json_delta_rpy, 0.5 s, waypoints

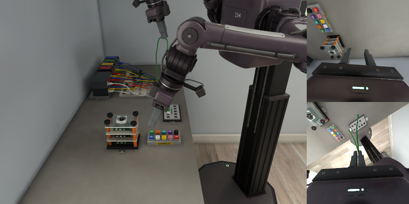R 415 -50 423, -27 1 -96, -63 -75 17, 2. L 555 293 250, 34 -17 -93, 47 88 1, 40. Base. Camera 705 898 640, -21 -86 -47, -97 26 -3

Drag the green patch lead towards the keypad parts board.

{"right": {"position": {"x": 0.4, "y": 0.0, "z": -0.3}, "rotation": {"roll": -0.1, "pitch": 0.0, "yaw": 0.0}, "grip": 0.00}, "left": {"position": {"x": 0.4, "y": 0.1, "z": -0.3}}, "base": {"forward": -39.0, "left": -125.4, "turn_left": -1.1}}
